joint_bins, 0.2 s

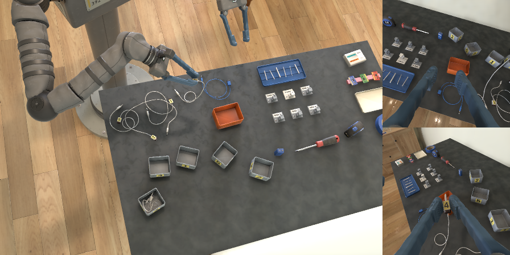R joints 73 30 -72 126 60 -80 -104, 535 69 1094, 64 58 -50, 67 -74 0, 13. L joints 20 77 -9 141 80 -81 -114, 499 313 1088, 76 -17 -62, -22 -98 0, 36. Camera 941 -390 2226, -22 28 -93, 60 80 10

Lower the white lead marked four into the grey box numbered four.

136 132 136 123 132 134 123 0 154 102 102 127 129 111 123 74
